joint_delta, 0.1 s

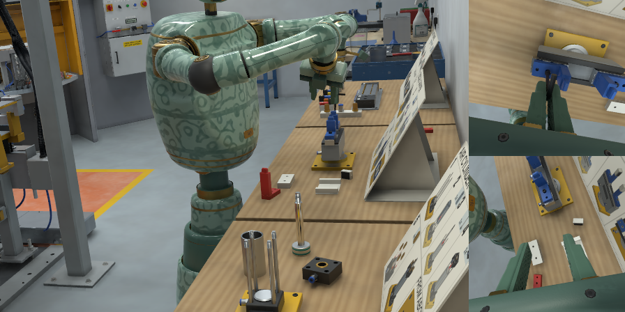R joints 91 44 -73 78 -97 117 85, 493 -193 258, -26 56 -79, 97 15 -21, 42. L joints 98 30 -88 108 132 -112 -51, 413 89 187, -4 -2 -100, 23 -97 1, 5. Torso joints 386. Base. Camera 1147 -1761 610, -49 82 -28, 87 49 -9

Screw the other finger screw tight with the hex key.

R500500500500500500501500 L463489539492517433275495 B500500500
